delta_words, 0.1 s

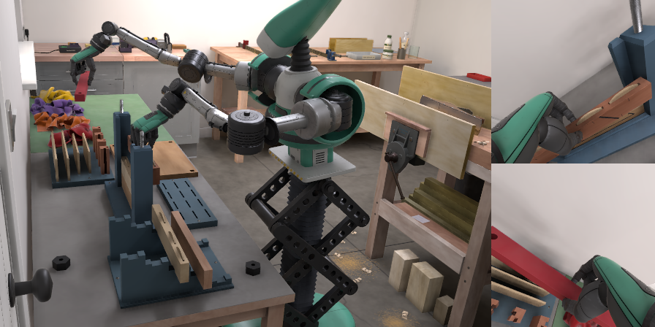R -576 432 1847, 0 100 -1, -97 0 -24, 15, tips 15 25 124, 15 66 125, 7 45 63, -10 43 56, -22 42 51. L -280 539 1442, -7 100 0, 90 6 42, 6, tips 16 -32 124, 16 -61 125, 7 -45 63, -10 -43 56, -22 -41 51. Base. Camera 737, 2 36 93, 100 -6 0

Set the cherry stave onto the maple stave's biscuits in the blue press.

R right 1 up 1 close 15t505540482i508462481m500500500r500500500l500500500 L left 11 near 4 cw 1 close 6t505462481i508537479m500501500r500500500l501500501 B500500500
